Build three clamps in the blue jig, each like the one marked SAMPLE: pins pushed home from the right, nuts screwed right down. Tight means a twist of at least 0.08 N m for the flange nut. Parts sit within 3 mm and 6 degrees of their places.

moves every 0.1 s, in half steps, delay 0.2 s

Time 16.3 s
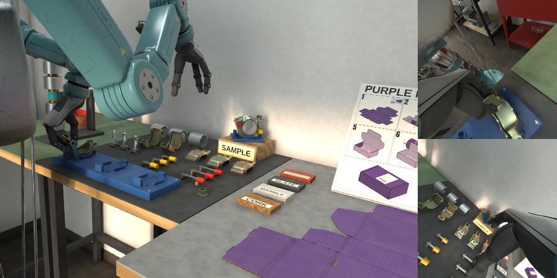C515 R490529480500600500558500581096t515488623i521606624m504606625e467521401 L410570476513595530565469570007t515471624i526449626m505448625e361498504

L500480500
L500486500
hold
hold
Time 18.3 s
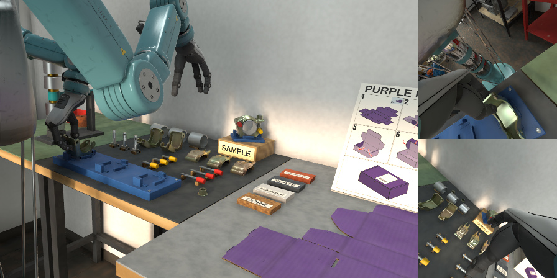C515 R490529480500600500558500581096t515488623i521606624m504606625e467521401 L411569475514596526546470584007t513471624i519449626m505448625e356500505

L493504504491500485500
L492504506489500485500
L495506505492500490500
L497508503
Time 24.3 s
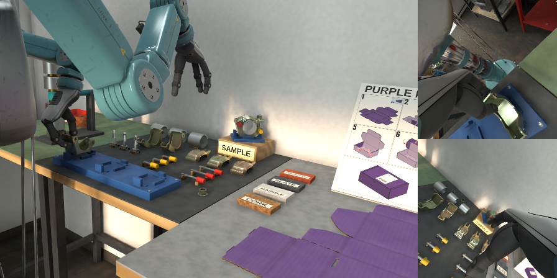C515 R490529480500600500558500581096t515488623i521606624m504606625e467521401 L411568475527594519550469581007t516471625i522448626m506448625e349499507

L501508498
L500506500502502501500t503480494i498513495
L501502498m500506497
L503500497500500500500t502480494
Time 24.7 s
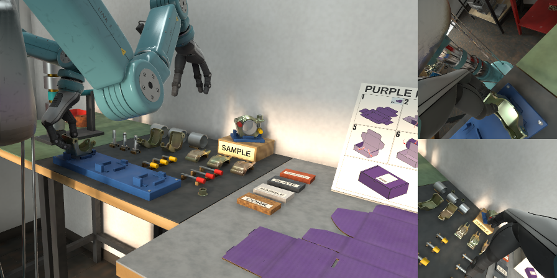C515 R490529480500600500558500581096t515488623i521606624m504606625e467521401 L411569475526594521554468578007t516470625i522448626m506448625e351499507

L505500495
hold
L502500501499500498500
L498502501494500490500
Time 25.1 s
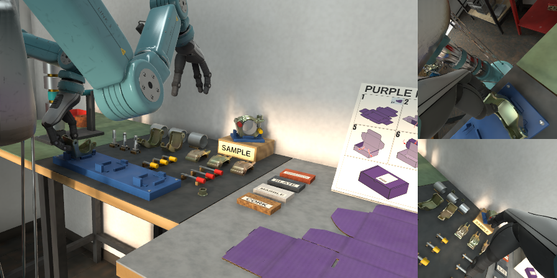C515 R490529480500600500558500581096t515488623i521606624m504606625e467521401 L411569475526594521554468578008t516470625i523448626m506447625e352499506

L495502503491500485500
L493502504489500485500
L495504505491502487500
L497504503
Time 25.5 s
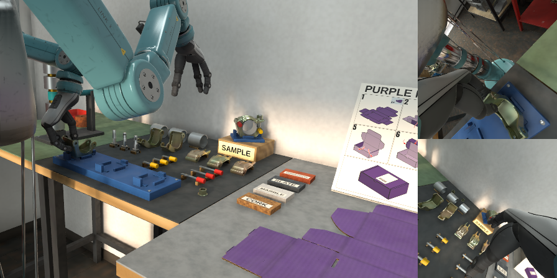C515 R490529480500600500558500581096t515488623i521606624m504606625e467521401 L411570475531593518552468579008t515470625i523448626m507447626e348500507

L498504499
L498504499
L498502499501500502500
hold
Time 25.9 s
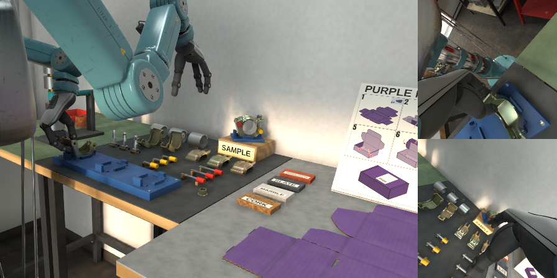C515 R490529480500600500558500581096t515488623i521606624m504606625e467521401 L410570475537592514551468580008t515470625i523448626m507447626e344500507

L500502500
hold
hold
Lt501490497i499506498m499504498
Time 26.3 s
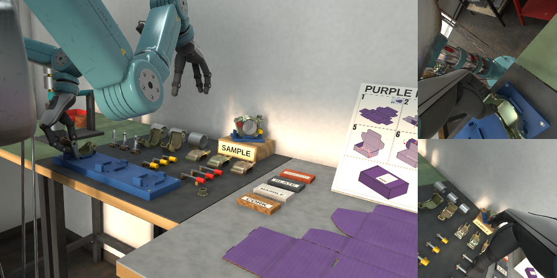C515 R490529480500600500558500581096t515488623i521606624m504606625e467521401 L410571475536592514551468580008t515471625i523449626m507447626e344500507

Lt500499500i500499500m500501500
Lt500501500m500499500
Lt500501500i500498500m500498500
Lt500500499i500493502m500497500
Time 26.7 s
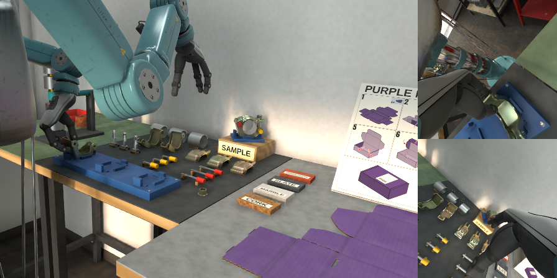C515 R490529480500600500558500581096t515488623i521606624m504606625e467521401 L410571475535592514551468580009t515472625i523449626m506447626e344500507

Lt501500499i500497500m500496500
Lt501504499i501486500m500489500
Li501481498
Lt500502500i501481498
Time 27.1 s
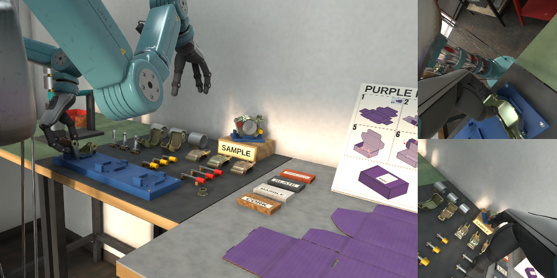C515 R490529480500600500558500581096t515488623i521606624m504606625e467521401 L410571475535592514551468580013t515475625i522448626m506444626e344500507

L500502500t500498500i501483498
L496492499t500496501i501497501
L490474497t500495500i500504502
L486460496t500496500i500507502
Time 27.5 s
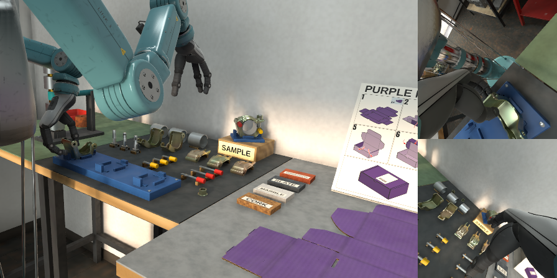C515 R490529480500600500558500581096t515488623i521606624m504606625e467521401 L410571475536592514551468580030t515477624i523428623m506435626e344500507

L485452494t500496500
L489452495t500498500
L495460497
L500474500
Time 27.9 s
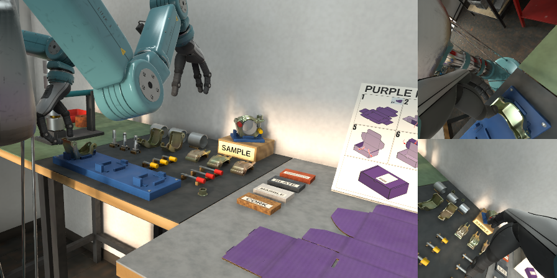C515 R490529480500600500558500581096t515488623i521606624m504606625e467521401 L407562474536592514551468580023t515472625i524434625m506435626e342497509

L500488500
hold
hold
hold
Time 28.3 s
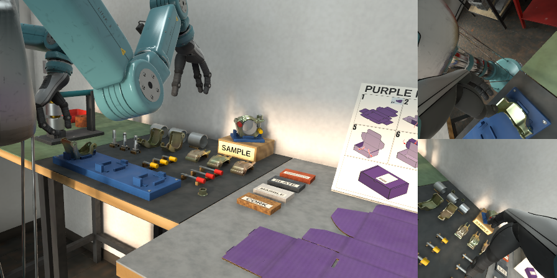C515 R490529480500600500558500581096t515488623i521606624m504606625e467521401 L407557474536592514551468580022t515472624i524435625m506435626e341495511

Lt500504501i500494502m500504497
Lt499517502i498481503m499516485
Lt500529501i496469501m499521468
Lt500533498i492468496m500517457
Lt500526496i494478495
Lt500515497i496490497
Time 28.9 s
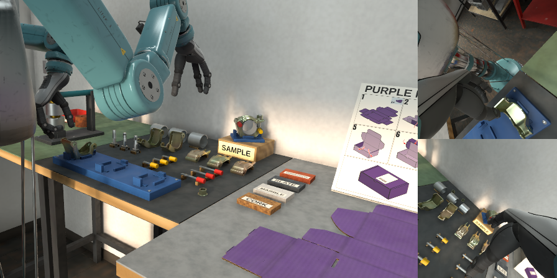C515 R490529480500600500558500581096t515488623i521606624m504606625e467521401 L407558474536592514551468580038t515486627i522416628m505450610e341495511

Lm500500495
Lm500499496
hold
hold
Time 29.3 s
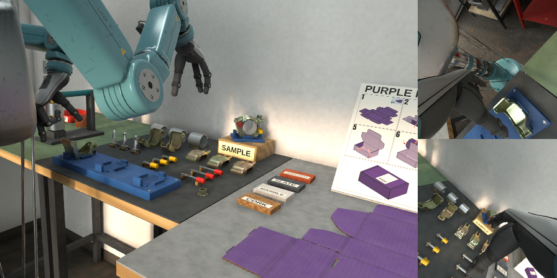C515 R490529480500600500558500581096t515488623i521606624m504606625e467521401 L407558474536592514551468580070t515512623i516396624m506457578e341495511

L513500512497478503500t500498501i499507502m500500499
L529502524493454504500t500492501i499513501
L543502534490436506500t500489501i499516501
L550502540488424507500t500487501i500512500e511504499
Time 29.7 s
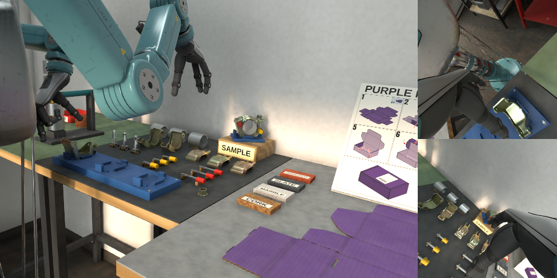C515 R490529480500600500558500581096t515488623i521606624m504606625e467521401 L408558475534593516547469583071t515512623i516396624m506456575e341495511

L554502545488418507500t500490501i500511500
L556502548488416507500i500512500
L554502547488416505500t500497498i500512500
L553502549489416503500t500493499i500512500
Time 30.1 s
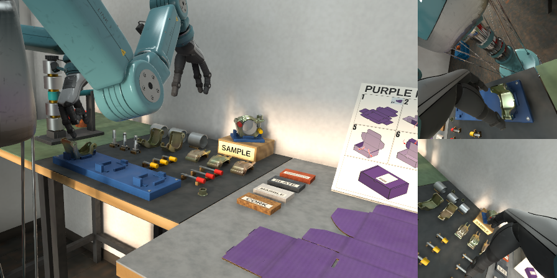C515 R490529480500600500558500581096t515488623i521606624m504606625e468522401 L417558484519596522499478597047t515497626i515414625m506457574e343496510

L553502551487414501500t500491499i500512500
L553502549486414498500t500489500i500505500
L552502548486416496500t500489500i500505500
L551502550489416493500t500489500
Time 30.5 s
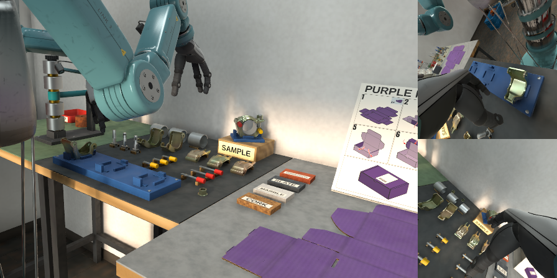C515 R490529480500600500558500581096t515488623i521606624m504606625e468522401 L428559494502598519442485580033t515491624i515428626m506457574e346499508

L551504550490416491500t500489500e509510490
L550504548490416491500t500499500i500504499
L548504547490418491500t500495499i501509498m500500498
L545508543490424491500t500497500i500501500m500499500
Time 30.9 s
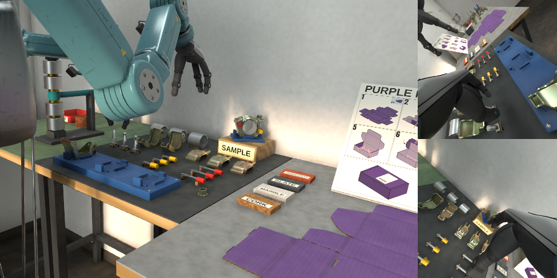C515 R490529480500600500558500581096t515488623i521606624m504606625e468522401 L439559504496600508406494533018t515478624i515433626m506457574e348501506

L530522528493450494500t500495499i500503499m500499500
L513536514499476498500t501489498i501507498m500500498
L503528503t500501500i500498500m500500501
Lt499501501i499495501
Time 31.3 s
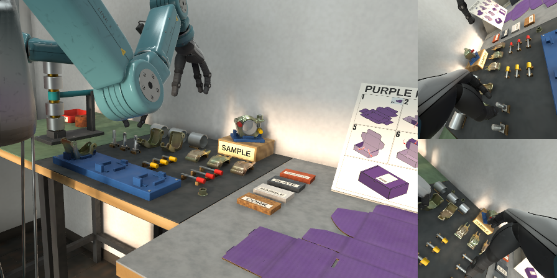C515 R490529480500600500558500581096t515488623i521606624m504606625e467521401 L447561512499600499401499485012t515474624i516437625m506456573e353505502

Lt499504501
L500500500
hold
L500508500501502498500
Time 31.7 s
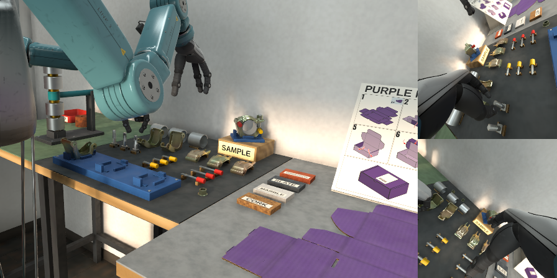C515 R490529480500600500558500581096t515488623i521606624m504606625e467521401 L448565513500600500402499479012t515473624i515435625m506456575e354506501

L501524498501508498500
L501534498501510498500
L502532501
L500524500
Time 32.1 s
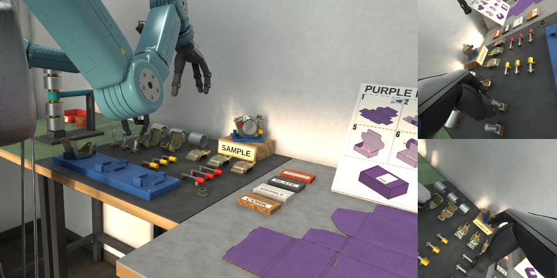C515 R490529480500600500558500581096t515488623i521606624m504606625e467521401 L448569513500600500402500483012t515473624i515435625m506456575e354507500

hold
hold
hold
Lt500495500i500503500
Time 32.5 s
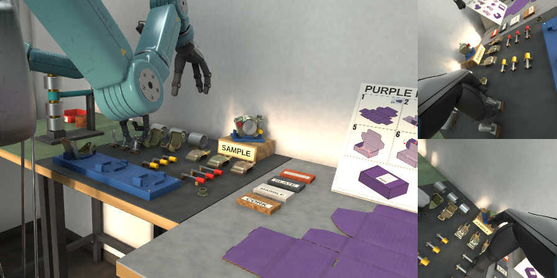C515 R490529480500600500558500581096t515488623i521606624m504606625e467521401 L448573513501600500401501484012t515473624i515435625m506456575e355508499

hold
Li500504500
Lt500496500i500504500
Li500504500
Lt500497500i500504500
Lt500497500i500504500
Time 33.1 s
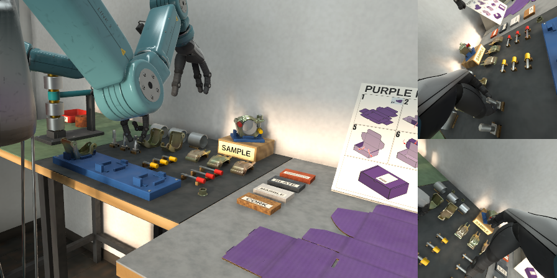C515 R490529480500600500558500581096t515488623i521606624m504606625e467521401 L448572513501600500401501484006t515468624i515438625m506456575e355508499

Lt500497500i501504500
Lt500499499i500502499
Lt501493497i501507497m500500498
Lt501487495i502512495m500500497
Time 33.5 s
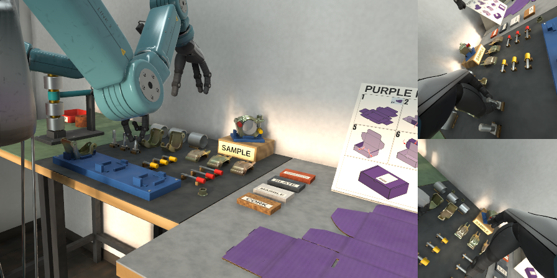C515 R490529480500600500558500581096t515488623i521606624m504606625e467521401 L448572513501600500401501484001t515465624i516442626m506456575e355508499

Lt501485495i502513495
L500486500m500500497
L501464498499500502500m500500497
L488444489500500506500t502487496i502513495m500500497
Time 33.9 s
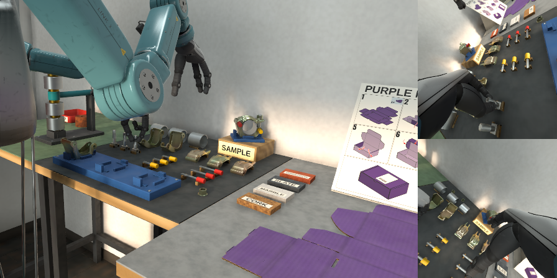C515 R490529480500600500558500581096t515488623i521606624m504606625e467521401 L448573513501600500401501484000t515464623i516443625m506456572e355508499

L466438471498502514500m500500497
L450438454496502522500e472474528
L442444446495502526500m500500497
L438448443495504528500
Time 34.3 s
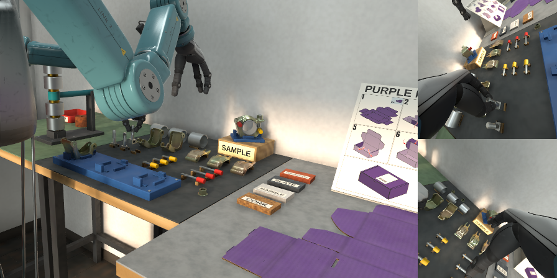C515 R490529480500600500558500581096t515488623i521606624m504606625e467521401 L446564511498600500401498484000t515464623i516443625m506456569e351506502

L437450440495504528500m500500497
L443470448495504526500
L455510457496502522500m500500497
L470538472496502515500
